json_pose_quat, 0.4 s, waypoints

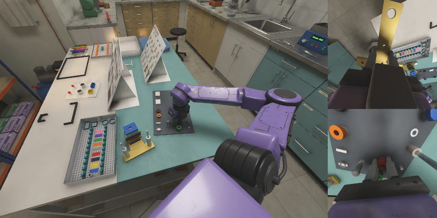R 380 -374 23, 0 0 -100, -17 -99 0, 25. L 521 319 316, 0 0 -100, 51 -86 0, 34. Base. Head -40 49. Camera 110 -50 600, 51 -42 -75, -64 -77 0
{"right": {"position": [0.380, -0.374, 0.023], "rotation": [0.001, 0.996, -0.085, -0.001], "gripper": 0.025}, "left": {"position": [0.521, 0.319, 0.316], "rotation": [0.000, -0.964, -0.265, 0.001], "gripper": 0.034}, "base": [0.000, 0.000, 0.000], "head": [-0.698, 0.850]}

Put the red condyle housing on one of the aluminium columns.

{"right": {"position": [0.379, -0.346, 0.081], "rotation": [0.001, 0.996, -0.086, 0.000], "gripper": 0.019}, "left": {"position": [0.521, 0.318, 0.317], "gripper": 0.026}, "head": [-0.696, 0.850]}
